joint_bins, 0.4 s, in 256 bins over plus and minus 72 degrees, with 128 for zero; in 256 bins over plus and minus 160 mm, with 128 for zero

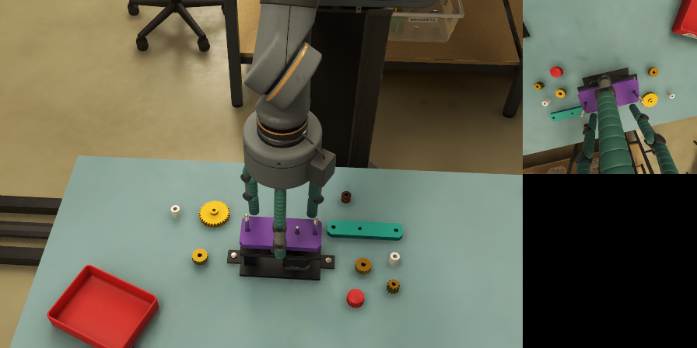R joints 14 -8 40 103 -11 44 -47, 589 -76 83, 0 0 -100, 50 -86 0, 85. Torso joints 817. Base. Camera 1155 -46 857, -65 -7 -76, -8 100 -2

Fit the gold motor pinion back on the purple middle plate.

128 128 119 124 124 143 124 170 128 128 128 128
